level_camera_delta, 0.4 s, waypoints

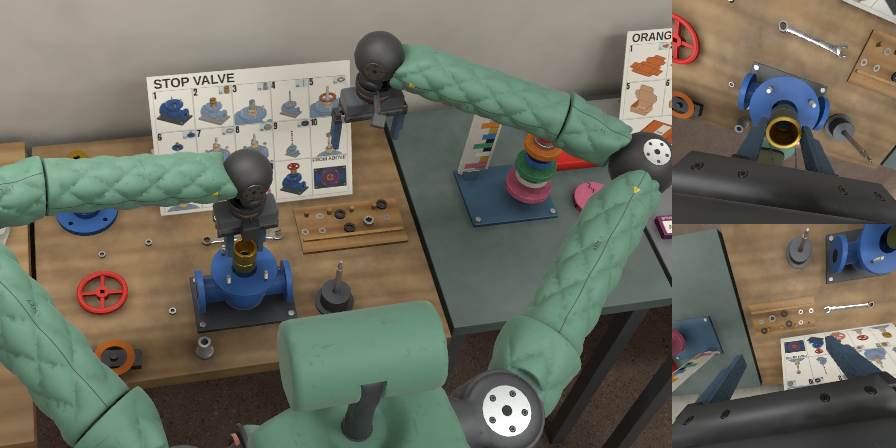R 187 1365 1272, 0 100 0, -96 0 -29, 110. L -31 1473 1075, 0 100 0, 96 0 29, 45. Base. Camera 2437, 8 79 61, 100 -10 0

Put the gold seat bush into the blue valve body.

R499500500500500500500 L501505501500500500490 B500500500
